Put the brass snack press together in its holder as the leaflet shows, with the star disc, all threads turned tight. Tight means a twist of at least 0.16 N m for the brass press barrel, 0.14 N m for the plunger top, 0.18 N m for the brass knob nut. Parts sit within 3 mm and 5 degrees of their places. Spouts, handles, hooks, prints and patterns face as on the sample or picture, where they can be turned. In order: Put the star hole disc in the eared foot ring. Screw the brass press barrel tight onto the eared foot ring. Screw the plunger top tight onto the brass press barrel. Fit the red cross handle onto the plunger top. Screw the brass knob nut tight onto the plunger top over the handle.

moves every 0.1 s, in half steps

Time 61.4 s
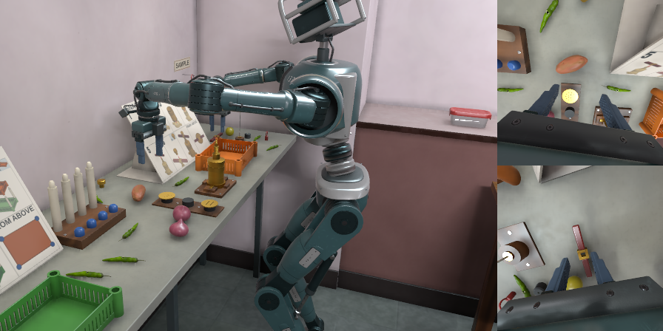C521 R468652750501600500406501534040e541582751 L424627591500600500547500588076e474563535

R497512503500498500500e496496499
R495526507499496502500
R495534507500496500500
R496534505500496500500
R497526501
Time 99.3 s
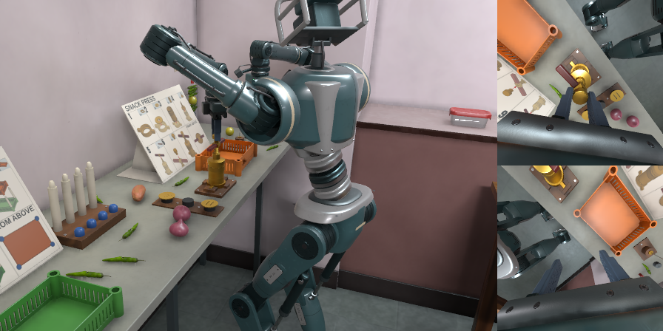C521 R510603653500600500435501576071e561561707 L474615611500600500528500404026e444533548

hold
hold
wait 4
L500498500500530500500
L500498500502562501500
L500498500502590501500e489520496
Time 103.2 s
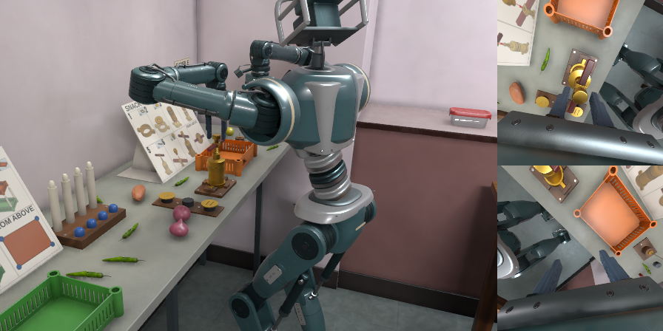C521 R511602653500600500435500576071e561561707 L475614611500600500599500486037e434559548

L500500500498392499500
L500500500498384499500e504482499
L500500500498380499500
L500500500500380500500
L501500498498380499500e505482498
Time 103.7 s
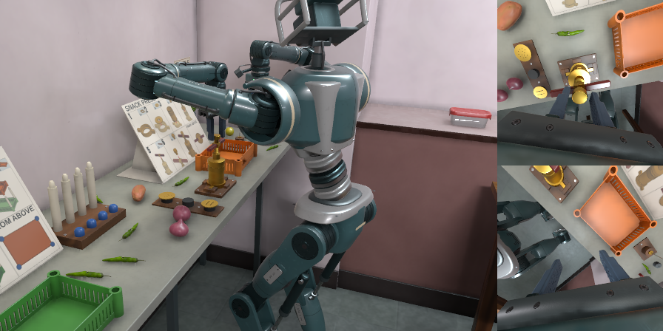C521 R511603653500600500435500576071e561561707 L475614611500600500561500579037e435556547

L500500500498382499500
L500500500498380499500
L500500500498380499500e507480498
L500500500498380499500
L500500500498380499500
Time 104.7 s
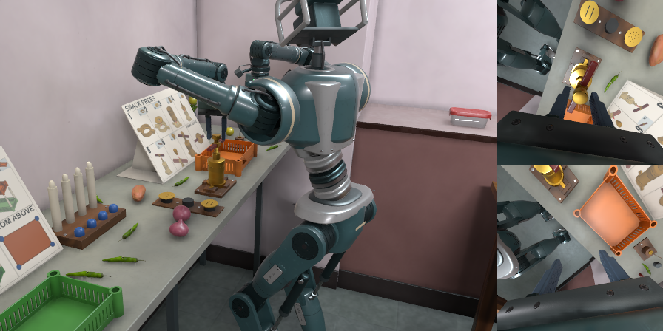C521 R510603653500600500435501576071e561561707 L475615611500600500400500504037e438546547

L500498500498382499500e513474500
L500500500498380499500
L500500500498380499500
L500500500498380499500e513474500
L500500500498380499500
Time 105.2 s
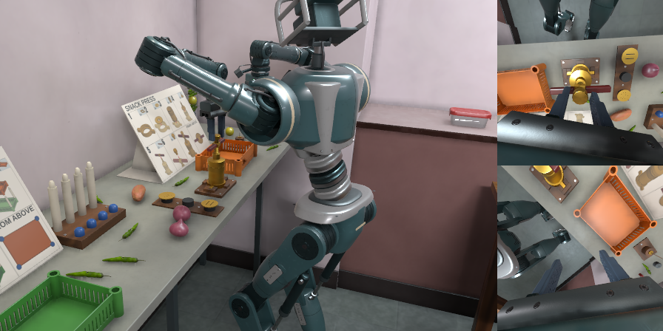C521 R510603653500600500435501576071e561561707 L475615611501600500451500413037e441539547

L500500500499384502500
L500500500500400500500e515476501
L500500500500422500479
L500500500500456500500
hold
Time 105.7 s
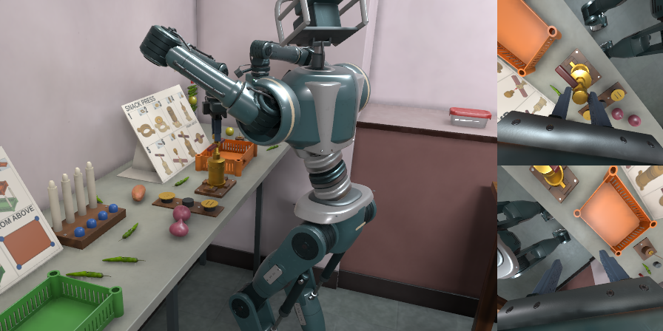C521 R511603653500600500435500576071e561561707 L475615611500600500527500404028e444534547

L500500500500498500500
hold
hold
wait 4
L498502499500530500500
L500502500500562500500
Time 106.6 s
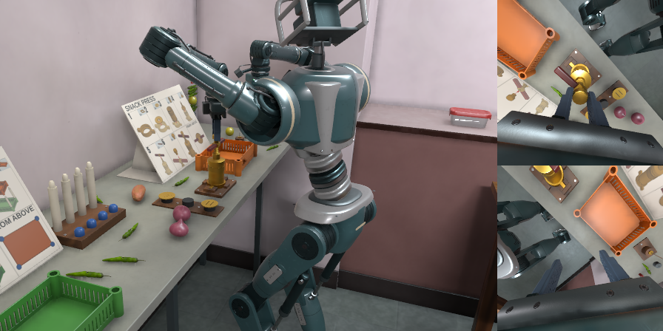C521 R511603653500600500435500576071e561561707 L475615611500600500514500401026e444534547

L500502500500590500500e487520500
L500502500500606500500
L500502500502616501500e486524497
L500502500502618501500
L499502502503618499500
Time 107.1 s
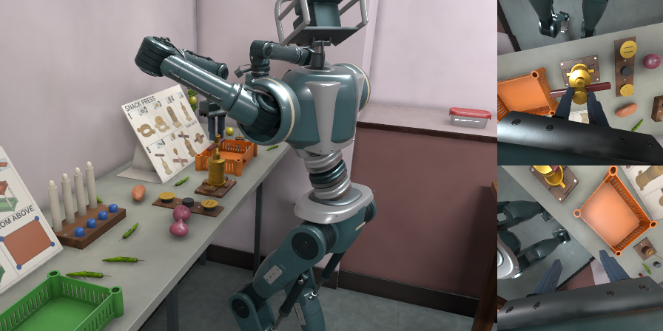C521 R511603653500600500435500576071e561561707 L475615611499600500425499434026e440540547

L499502502503618499500e489524496
L499502502503620499500
L500502500502618501500
L500502500502616501500e492520499
L501502503503618499500
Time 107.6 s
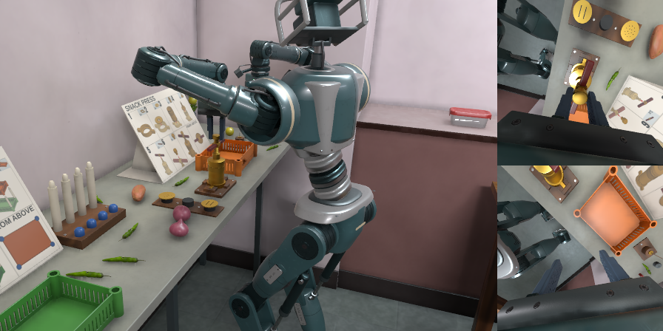C521 R511602653500600500435500576071e561561707 L474615611500600500406500535026e438547547

L501502503502620501500e493518502
L502502501502620501500
L502502501502618501500e495518502
L500502500502618501500
L499502502502618501500e494518500
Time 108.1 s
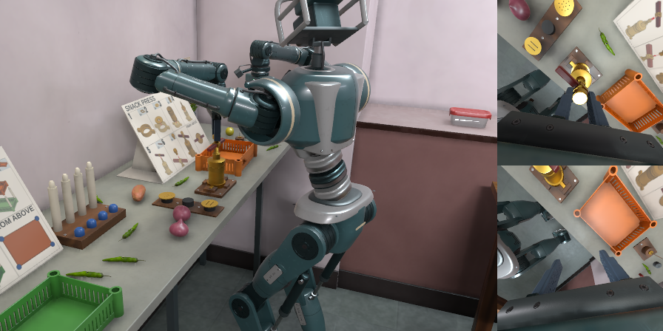C521 R511603653500600500435500576071e561561707 L474615611500600499488501599026e436552547

L501502503503618499500
L502502501503618499500e496516501
L502502501504620499500
L502502501504620499500e498512499
L502502501503618499500
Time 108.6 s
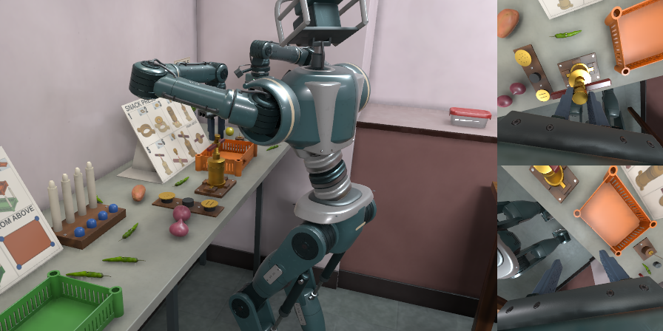C521 R510603653500600500435500576071e561561707 L474615611500600500582500558027e435556548

L502500501503618499500
R500500500 L500500500502616501500
L502500501502602501500e497510501
L502500501500582500500
L502500501500554500500
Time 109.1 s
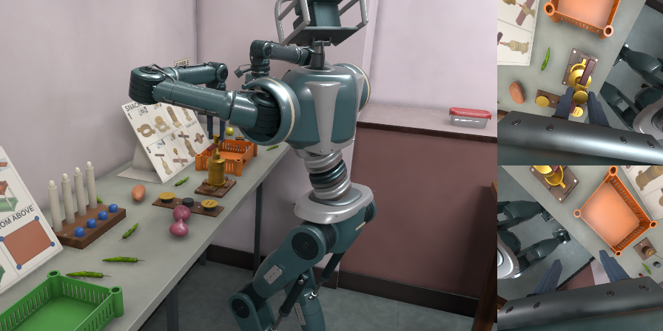C521 R511602653500600500435500576071e561561707 L474615611500600500597500475027e434559548

L502500501500532500500
L500500500500516500500
hold
hold
hold
L502500501500508500500
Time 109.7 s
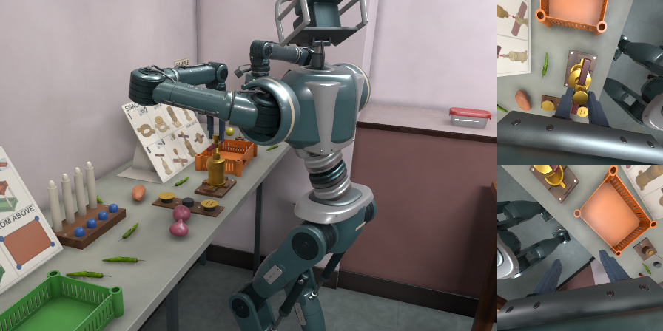C521 R511603653500600500435501576071e561561707 L474615611500600500594500465026e434560548

L502500501500516500500
hold
hold
hold
L500500500501502498514
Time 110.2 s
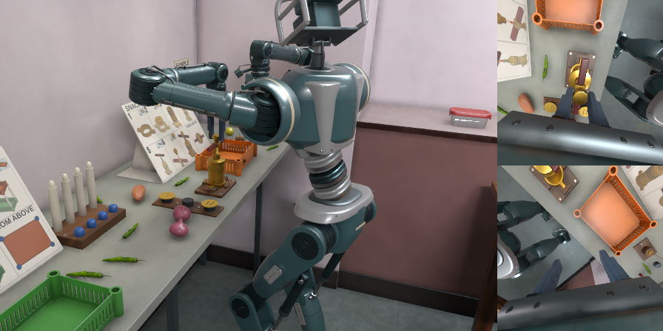C521 R510603653500600500435501576071e561561707 L474615611500600500591500460027e434560549

hold
hold
L500500500
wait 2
L500488500
L498474499500496500500
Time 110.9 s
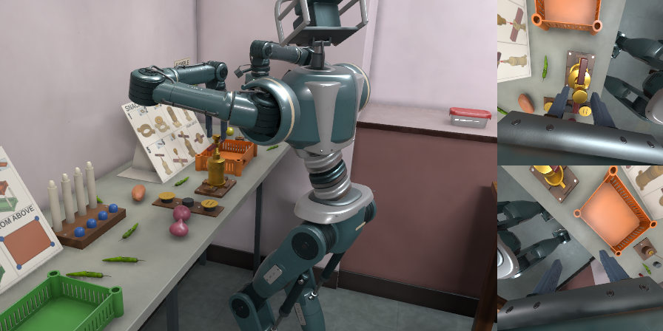C521 R511603653500600500435500576071e561561707 L474613611501600500591499459040e434560548

L496458494499486502500
L488450485500474500514e507472475
L471456467500464500500e508478448
L455472448500458500526e508494422
L441484433500452500500
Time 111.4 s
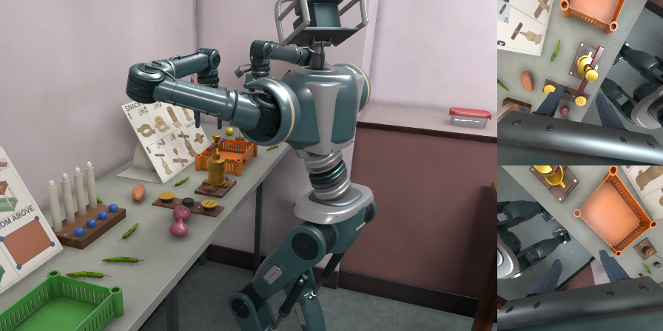C521 R511603653500600499435501576071e561561707 L467603603500600500599500487066e435556537

L434488424500448500500
L439492427498454499500
L449494442498464499500
L463496460499478502500
L477496475499490502500
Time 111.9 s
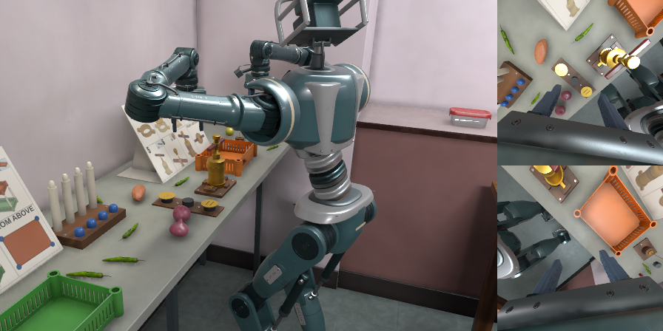C521 R511602653500600499435501576071e561561707 L454601587500600501598500521070e440562515

L489498488
hold
hold
hold
hold
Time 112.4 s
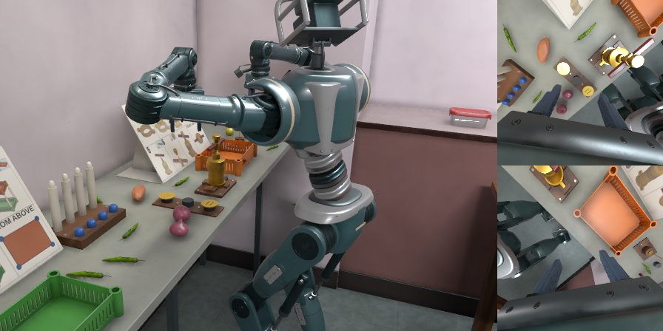C521 R511603653500600500435500576071e561561707 L453601586500600500598500521070e441562514

hold
hold
hold
hold
hold
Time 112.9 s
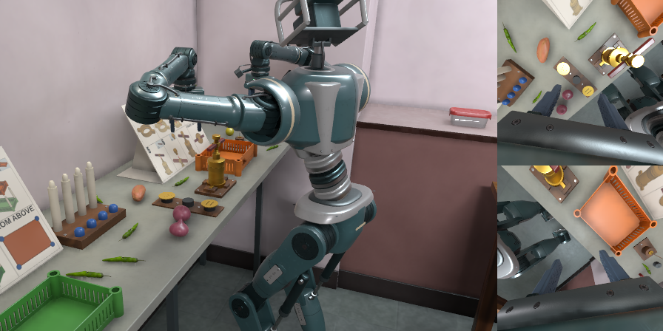C521 R511602653500600500435500576071e561561707 L453601586500600500598500521070e440562514

done
